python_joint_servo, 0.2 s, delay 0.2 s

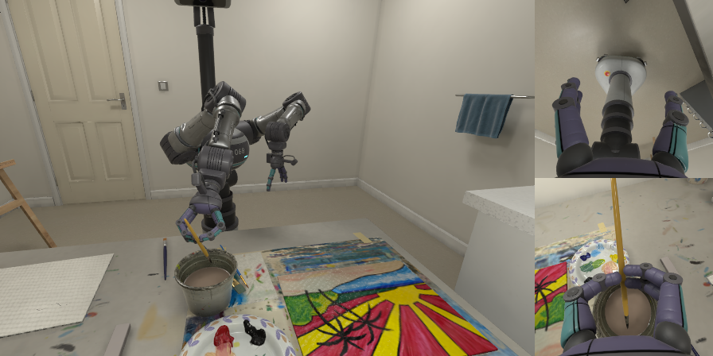R joints 130 -7 -46 97 35 0 102, 400 -456 152, 42 -73 -55, -87 -50 0, 2, tips 0 -8 85, 8 5 85, -8 5 85. L joints 121 10 69 105 118 70 -6, 275 -4 89, 0 0 -100, 0 -100 0, 83, tips 0 50 96, 8 -49 97, -8 -49 97. Torso joints 170. Camera 693 -696 388, -52 79 -33, 83 55 1
right.servo_j([2.274, -0.130, -0.807, 1.701, 0.603, 0.001, 1.779])
right.gripper.move(0.002)
right.move_thumb(0.000, -0.008, 0.085)
right.move_index(0.008, 0.005, 0.085)
right.move_middle(-0.008, 0.005, 0.085)
left.servo_j([2.118, 0.179, 1.199, 1.835, 2.055, 1.214, -0.107])
left.gripper.move(0.083)
left.move_thumb(0.000, 0.050, 0.096)
left.move_index(0.008, -0.049, 0.097)
left.move_middle(-0.008, -0.049, 0.097)
torso.move(0.170)

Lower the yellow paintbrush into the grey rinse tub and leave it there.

right.servo_j([2.177, -0.076, -0.731, 1.713, 0.627, 0.143, 1.792])
right.gripper.move(0.000)
right.move_thumb(0.000, -0.003, 0.082)
right.move_index(0.008, 0.003, 0.083)
right.move_middle(-0.008, 0.001, 0.083)
